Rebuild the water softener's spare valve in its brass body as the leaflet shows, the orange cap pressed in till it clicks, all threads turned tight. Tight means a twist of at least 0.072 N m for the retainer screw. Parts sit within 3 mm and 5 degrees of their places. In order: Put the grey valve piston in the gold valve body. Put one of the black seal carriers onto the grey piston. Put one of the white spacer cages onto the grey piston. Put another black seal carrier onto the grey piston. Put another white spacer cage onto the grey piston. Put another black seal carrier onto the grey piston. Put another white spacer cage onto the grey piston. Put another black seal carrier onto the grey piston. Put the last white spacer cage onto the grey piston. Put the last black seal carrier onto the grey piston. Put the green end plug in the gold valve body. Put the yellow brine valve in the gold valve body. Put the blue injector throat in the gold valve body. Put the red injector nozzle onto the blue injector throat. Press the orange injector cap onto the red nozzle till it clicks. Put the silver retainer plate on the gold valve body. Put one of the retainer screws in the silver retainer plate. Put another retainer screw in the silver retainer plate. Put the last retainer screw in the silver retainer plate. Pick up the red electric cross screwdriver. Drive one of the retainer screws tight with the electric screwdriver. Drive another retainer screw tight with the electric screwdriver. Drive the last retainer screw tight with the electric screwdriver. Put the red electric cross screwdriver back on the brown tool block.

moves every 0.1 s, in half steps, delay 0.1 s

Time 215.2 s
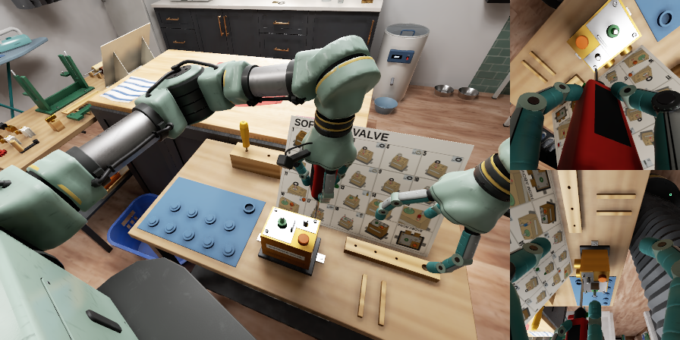C546 R564603306474596511422486439109t500437647i555532647m446531646e584549229 L526599330499600500416499554039t500529646i520488646m474485646e462556355

L496516500
L496514500
L496514500
hold
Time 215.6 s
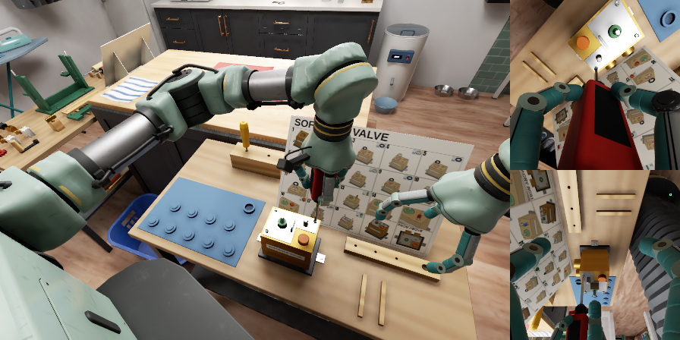C546 R564603306474596511422486439109t500437647i555532647m446531646e584549229 L526601330500600499416500554039t500529646i520488646m474485646e462558355

hold
L496516502
hold
hold
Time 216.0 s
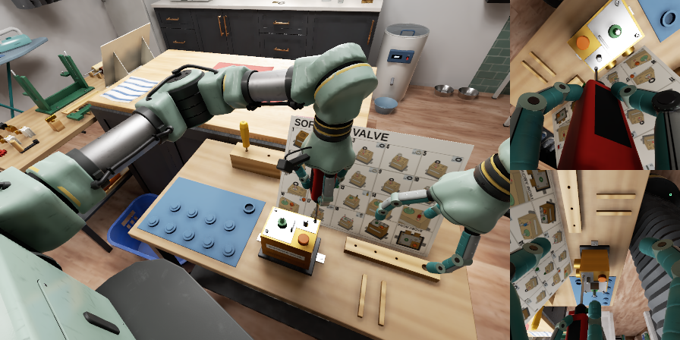C546 R564603306474596511422486439109t500437647i555532647m446531646e584549229 L526601330500600499416500554039t500529646i520488646m474485646e462558355

L496516500
hold
hold
hold
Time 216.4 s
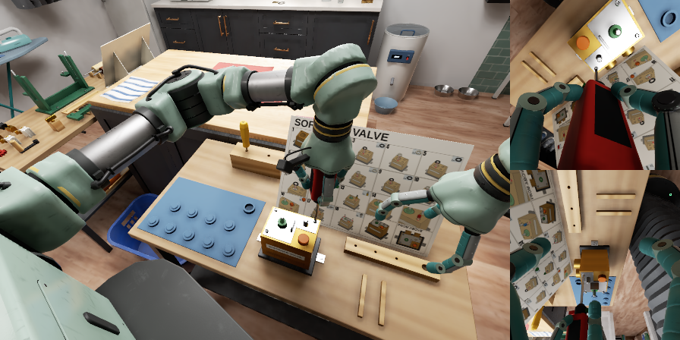C546 R564603306474596511422486439109t500437647i555532647m446531646e584549229 L526601330500600499416500554039t500529646i520488646m474485646e462558355

hold
L496516500m528516485
hold
hold
